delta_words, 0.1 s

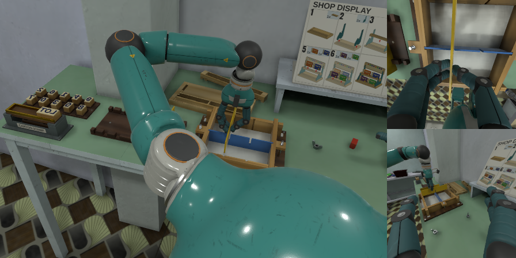R 505 444 596, -71 7 70, 70 1 72, 126, tips 0 -75 146, 12 74 147, -12 74 147. L 137 579 731, -6 100 3, 96 7 -26, 0, tips 0 8 145, 12 -8 147, -12 -8 147. Base. Camera 691, 3 63 78, 100 -5 0

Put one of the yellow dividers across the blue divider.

R right 0 L down 6 near 1 tipaway 0t500485492i500512495m500512495 B500500500
